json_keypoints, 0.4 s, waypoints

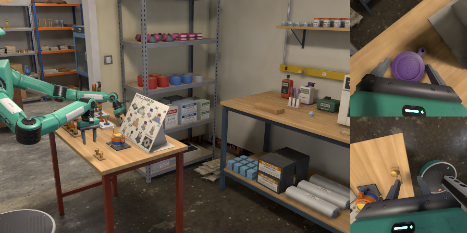R 520 -349 127, -1 1 -100, -97 -24 1, 48. L 850 197 16, 35 -24 -91, -58 -81 0, 100. Base. Camera 331 -2049 788, 36 88 -30, 93 -38 0
{"right": {"points": [522.1, -350.0, 246.8, 553.3, -340.8, 126.4, 487.4, -357.4, 127.2]}, "left": {"points": [808.5, 226.4, 124.7, 815.1, 148.2, 15.8, 885.0, 246.1, 16.2]}, "base": [0.0, 0.0, 0.000]}

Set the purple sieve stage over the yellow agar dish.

{"right": {"points": [522.1, -349.8, 246.8, 553.3, -340.7, 126.4, 487.4, -357.4, 127.2]}, "left": {"points": [808.3, 226.3, 125.0, 822.9, 158.0, 16.5, 878.2, 235.5, 16.9]}, "base": [0.0, 0.1, 0.000]}
